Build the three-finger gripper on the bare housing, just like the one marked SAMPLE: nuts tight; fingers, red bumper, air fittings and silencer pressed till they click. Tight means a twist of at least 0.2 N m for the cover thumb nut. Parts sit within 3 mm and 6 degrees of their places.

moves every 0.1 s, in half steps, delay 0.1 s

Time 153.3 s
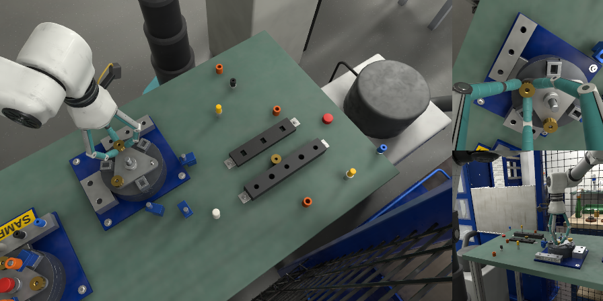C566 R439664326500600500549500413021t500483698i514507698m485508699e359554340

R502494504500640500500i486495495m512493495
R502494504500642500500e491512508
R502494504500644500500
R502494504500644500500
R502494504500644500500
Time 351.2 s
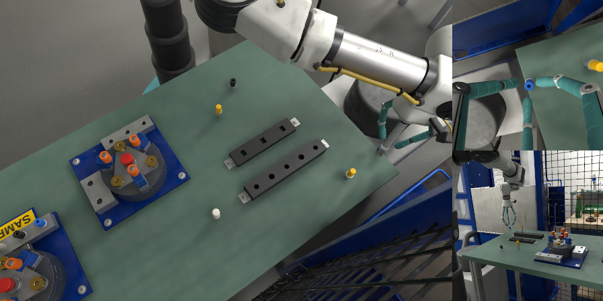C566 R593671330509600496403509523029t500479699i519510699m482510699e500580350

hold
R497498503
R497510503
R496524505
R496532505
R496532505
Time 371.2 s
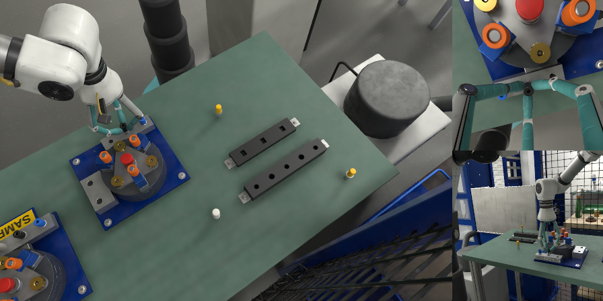C566 R438670341500600500402500522011t500489698i512506699m490506699e366546334

R500516503
Rt500507498i486494495m513492494
hold
hold
R500500503
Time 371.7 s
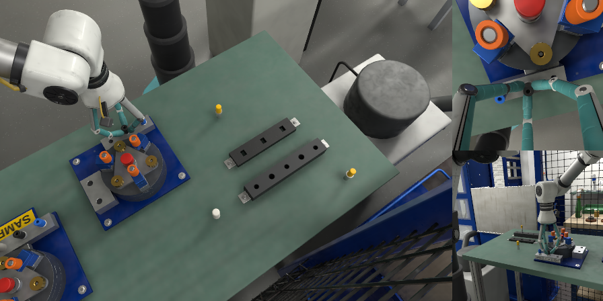C566 R438673341500600500402500522011t500489698i511507699m490506698e367547333

hold
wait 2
Rt500511497i483491493m518491493
Rt500522491i469483484m532483484
Rt500533484i457476474m544476473
R500504503i457476474
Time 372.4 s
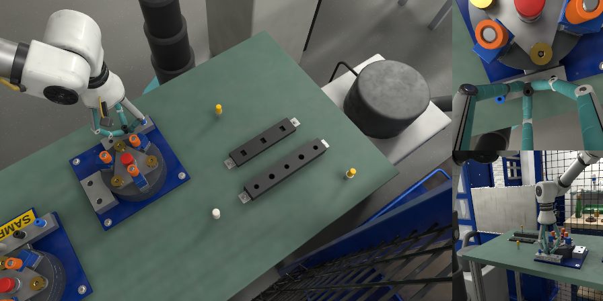C566 R438673341500600500402500522010t500489698i511506698m490505698e367547333

R500512503i456476473m544475472
R500516503t500530486
R499522502
R499526502i457476474
R499530502t500532484i458475474m543475474
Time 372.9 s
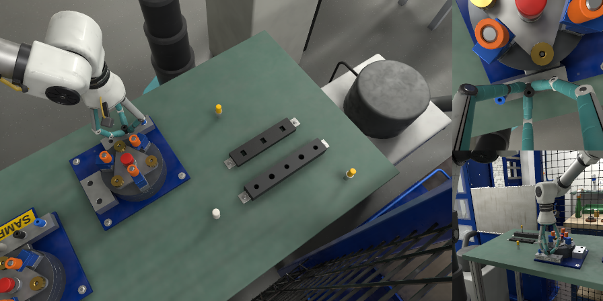C566 R438673341500600499402500522008t500491697i511506698m491506698e368547333

hold
hold
R497514500
R496504502
R497496500
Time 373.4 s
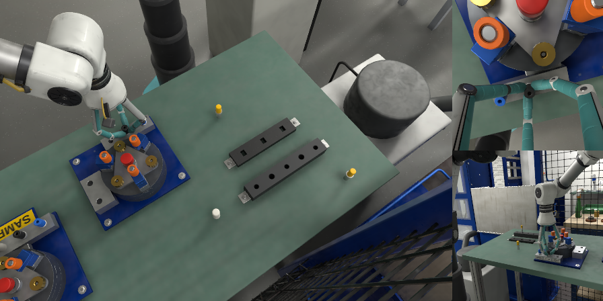C566 R438674341500600499402500522008t500492696i511506697m491506697e368548332

R499490502
R499488502
R497486503
hold
hold
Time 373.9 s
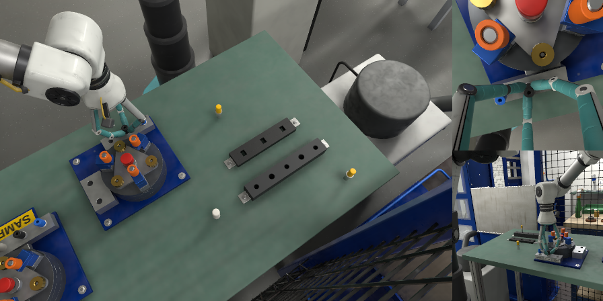C566 R438673341500600500402500522008t500491696i511506698m490505698e368547333

hold
R499490502500502500500t500517494i477487490m524487489
R499492502t500501500i500500501m500500501
R499494502t500499500i501500500m499500500
Rt500499499i501501499m499500499
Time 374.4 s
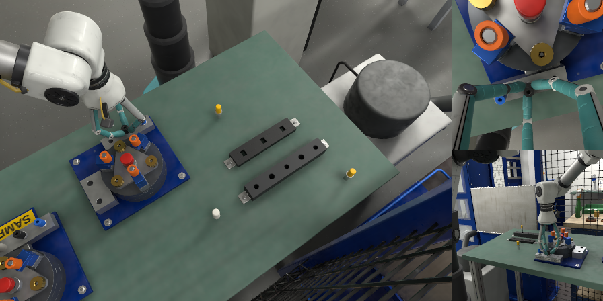C566 R438673341500600500403500522012t500489697i512507699m489506700e368547333

Rt500499499i501501499m499500499
Rt500499499i502501499m499501499
Rt500499500
Ri501500500
hold
Rt500498501i501501501m497502501
R499498504t500496502i502502501
Rt500495502i502502501m497502501
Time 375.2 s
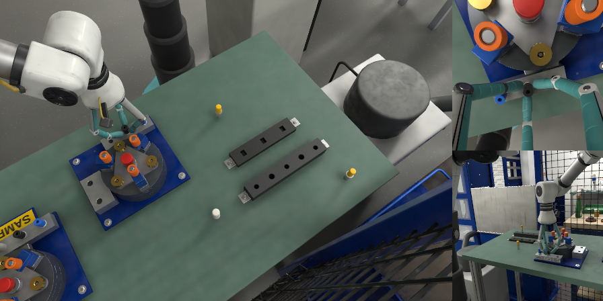C566 R438673341500600500403500523019t500486697i515508698m485508699e368547333

Rt500496502
Ri501501501
hold
Rt500499500
hold
R500488503
R500468503e480488517
R500442503e470480529
R502418504e458472540
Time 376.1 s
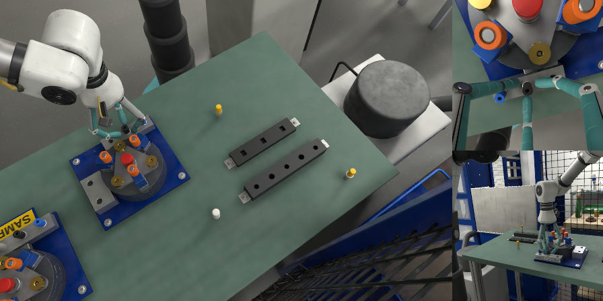C566 R438671341500600500403500523026t500480699i517510700m483509699e367546334

R507398498500498500500t500498500i502501500m498501500e457470545
R518382489
R537390469500496500500t500499500
R562416445500494500500
R583454424500492500500
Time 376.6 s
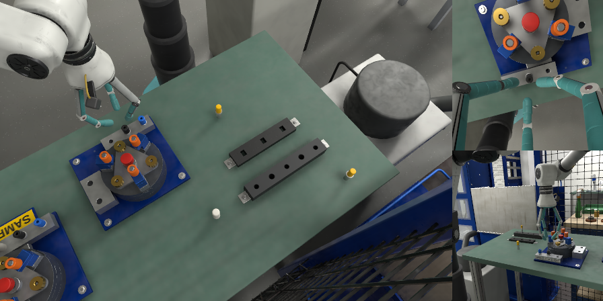C566 R440652339500600500402500522030t500478699i519511700m482510699e360541341

R597488412500490500500
R603510407500490500500
R603522407500490500500
R603526407500490500500
R602528408500490500500
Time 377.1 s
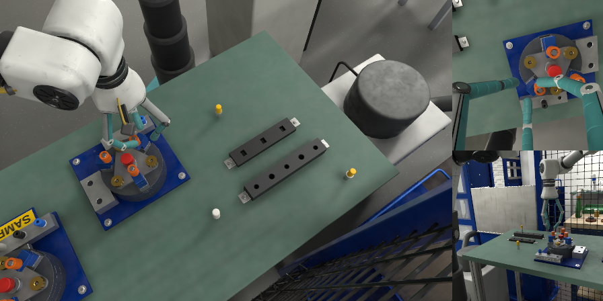C566 R458649323500600501401500516030t500478699i519511700m481510699e373550329

R602528408498490499500
R602528408497490500500
R601530410496490499500e599546461
R598536413496490499500
R588546422498490499500
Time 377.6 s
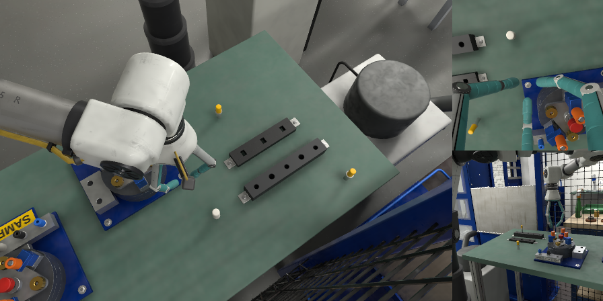C566 R479655304500600501400499509030t500478699i519511700m481510699e394562318

R570556436498490499500
R549562455498492499500
R526562475
R511548491
R504528498
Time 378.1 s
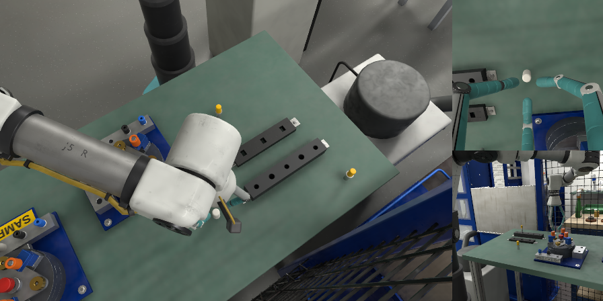C566 R492666291500600501400500503030t500478699i519511700m481510699e410570315

R500512503
hold
hold
hold
hold
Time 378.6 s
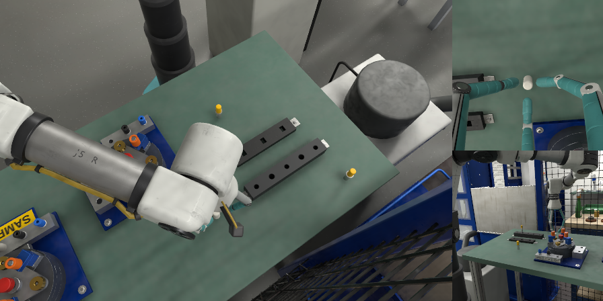C566 R493670291500600500400500502030t500478699i519511700m481510699e411571315

hold
hold
R499494502
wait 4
R500512503
R499526504
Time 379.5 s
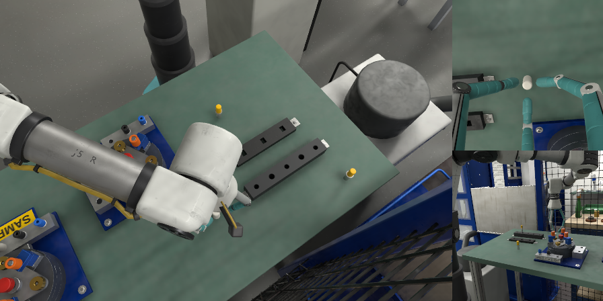C566 R493670291500600500400500502030t500478699i519511700m481510699e411571315

R499536504
R499534504
R500522503
hold
R500502503
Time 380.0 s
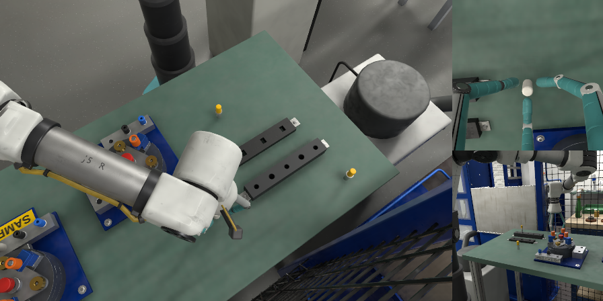C566 R493676291500600501400500502030t500478699i519511700m481510699e412573315

Rt500503500i497498500m502499500
R499498504t500505500i496497500m504498500
Rt500505500i496497500m504498500
Rt500505500i495497500m504498500
Rt500505500i495498500m504498500
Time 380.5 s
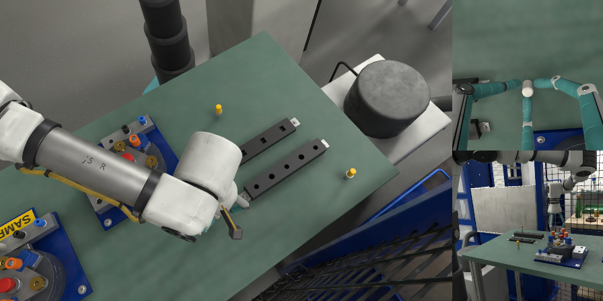C566 R493676291500600500400500502021t500484699i515508700m485509699e412573315

Rt500501500i499500500m501500500
Rt500505499i494496498m506496498
Rt500508497i490494496m510494496
hold
hold
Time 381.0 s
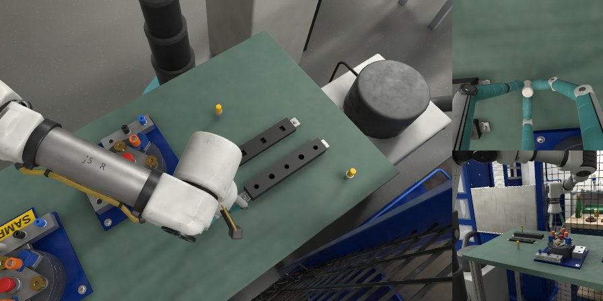C566 R493676291500600500400500502012t500488699i511506699m489507699e412573315

R500476503t500507498i490494496m510494497
R497454503
R489428509i489494496
R476414519m511494496
R453410536500498500500t500508498
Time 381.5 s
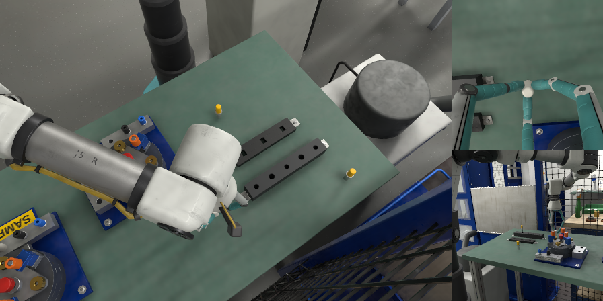C566 R492670291500600500400500502012t500488699i511506699m489507699e410571315

R430412551i489493496
R410422565500496500500t500508497i488493495
R399432575t500509497i487492495m513493495
R393440579502496501500i486492495m513492495
R391444581
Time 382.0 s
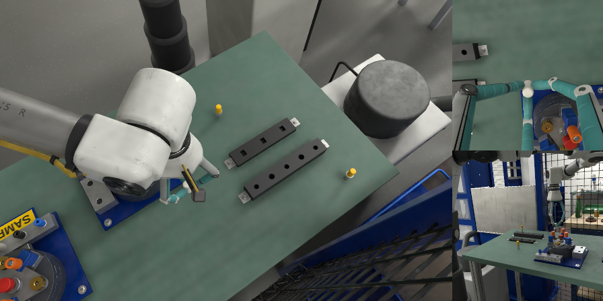C566 R477654301501600499400501501012t500488699i511506699m489507699e394562318

R391446581
R391446581502498501500e394442565
R391448581502496501500
R391448581
R391450581
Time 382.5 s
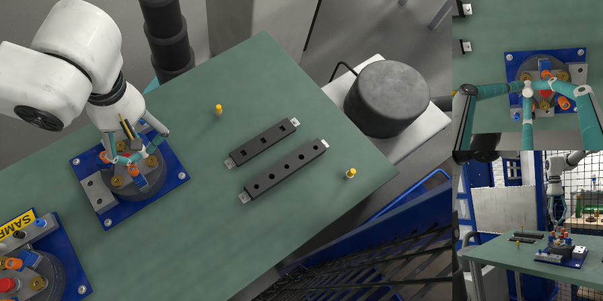C566 R455644316501600499400501499012t500488699i511506699m489506699e372550329

R391452581502498501500
R393472582
R397498578502496501500e425450607
R417544563e449470575
R445582543502496501500e476492532
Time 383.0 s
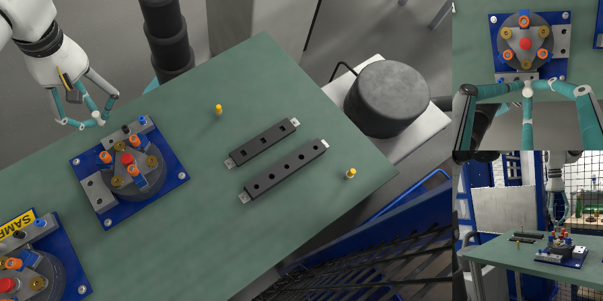C566 R434639331500600499400500497012t500488699i511506699m489506699e353537349

R472602523
R488604511502496501500
R496588505
R499570504
R500542503
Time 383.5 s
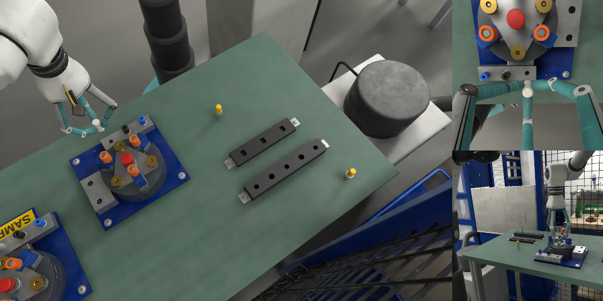C566 R428657335500600500400500495012t500488699i511506699m489506699e353538349

hold
hold
Ri487493495m514493495
hold
hold
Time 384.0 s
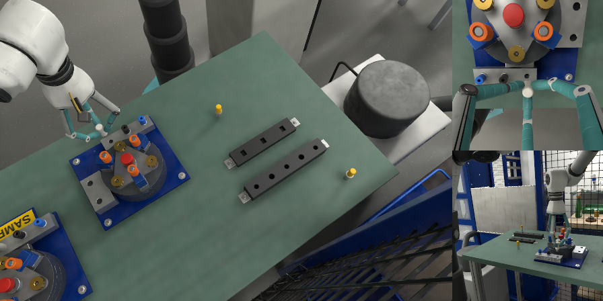C566 R428661335500600500400500494012t500488699i511506699m489507699e355539346

hold
hold
R504500501
hold
hold
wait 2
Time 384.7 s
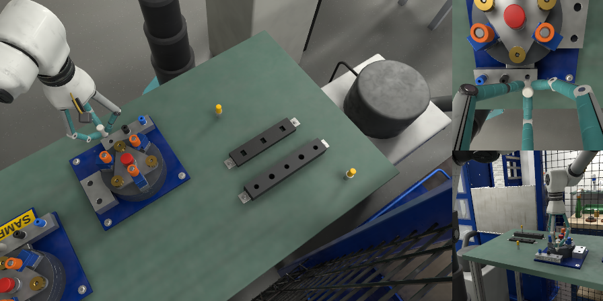C566 R428662335500600500400500494012t500488699i511506699m489507699e355540346

R502510501
R502522501
R502532501
R502532501
R503526503
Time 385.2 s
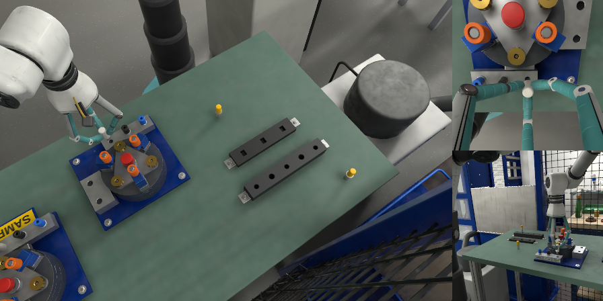C566 R428665335500600500400500495012t500488699i511506699m489507699e357541344

R502520504
R500514503
R500512503
R500514503
R502516504
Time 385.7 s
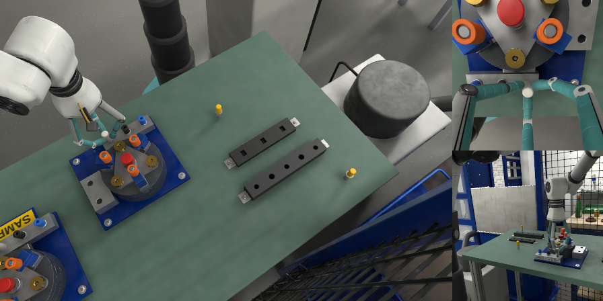C566 R429669335500600500400500494012t500488699i511506699m489507699e359542342

hold
hold
R500500503
hold
hold
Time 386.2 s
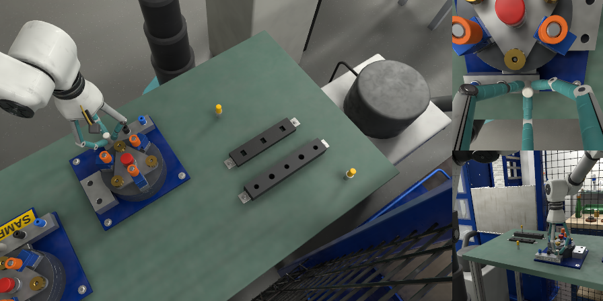C566 R429671335500600500400500494012t500488699i511506699m489507699e360543341

Rt500518493i475487488m525486488
Rt500530486i461479478m539478477
R502502501t500534483i456476473m544475472
R502508501i456475472e498508499
R502514501m544474472
R500518503t500532485i456474472
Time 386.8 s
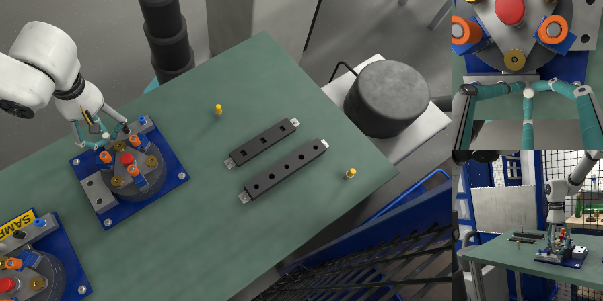C566 R429672335500600500400500494010t500491697i510507699m490507698e360543341

R500524503
R500526503
R499528502t500533484i457474473m543474474
hold
R500522500
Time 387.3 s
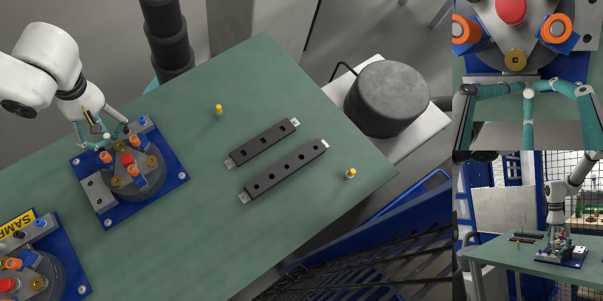C566 R429673335500600500400500495009t500491697i511507698m491507697e360544340

R500512500
R498504499
R500496500
R500492500
R500488500
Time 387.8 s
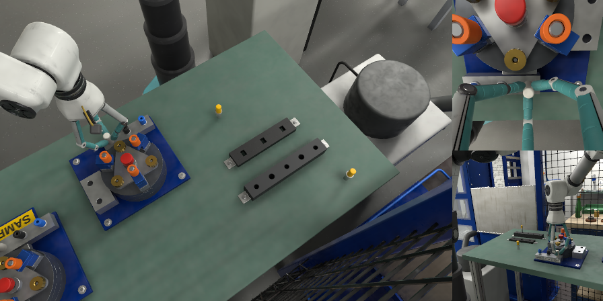C566 R429672335500600500400500494009t500490697i510506698m490506698e360544340

R500488500
hold
hold
Ri458475475m544475473
R500490503498500499500
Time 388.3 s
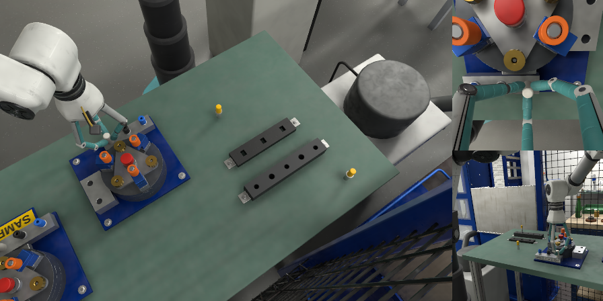C566 R429672335500600501400500494010t500490697i509506698m489506698e360543341

hold
hold
R500492503t500527488i467481482m535481481
R500494503t500509497i488493496m512493496
Rt500499500i501500500m499500500
Rt500499500i501500500m499500500
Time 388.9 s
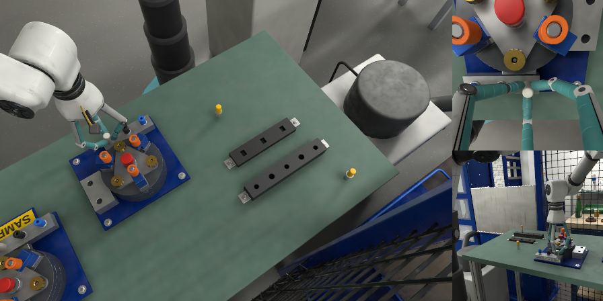C566 R429672335500600500400500494011t500489698i510506699m489506699e359543341

Rt500499499i501501499m499501499
Rt500499499i501501499m499501499
Rt500497500i503502500m498502500
Rt500497500
Rt500495501i505503501m495503501
Rt500495501i505503500
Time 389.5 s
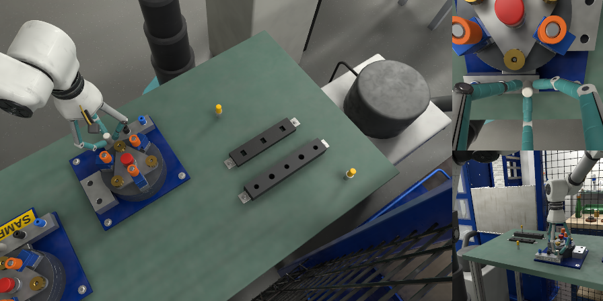C566 R429671335500600500400500494020t500484698i514508699m485509699e359543341

Rt500495501i504502500
Rt500497501i502501500m498501500
hold
hold
R503478503
R505458504t500502500i499499500m502499500
